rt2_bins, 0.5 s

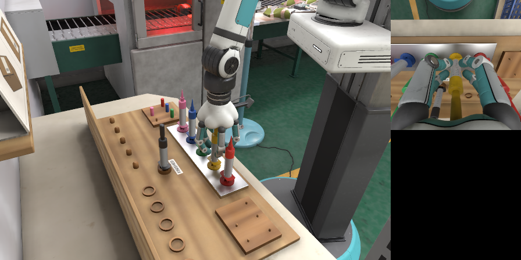R 444 243 91, 0 0 -100, 52 86 0, 30, tips 0 -23 147, 22 -7 147, 14 19 147, -14 18 147, -22 -7 147. Base. Camera 554 879 588, -7 -82 -56, -100 8 1

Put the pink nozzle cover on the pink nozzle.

0 131 126 212 128 128 128 205 128 128 128 128 128 128 128 128 128 128 128 128 128 128 128 128 128 128
